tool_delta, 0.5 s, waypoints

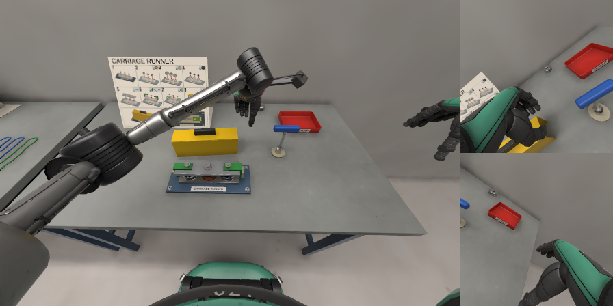R 487 268 279, 0 100 1, 17 -1 99, 96, tips 15 -12 123, 21 106 124, 4 106 125, -13 107 122, -28 104 102. L 68 317 427, 2 100 2, -1 2 -100, 32, tips 15 -23 124, 21 -70 126, 4 -70 125, -12 -71 122, -27 -73 109. Base. Camera 1290, 0 76 65, 100 0 0

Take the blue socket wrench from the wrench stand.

R500500500500500500500t500500500i500500500m500500500r500500500l500500500 L629507507498498499501t500501500i500500500m500499500r500499500l500500500 B500500500
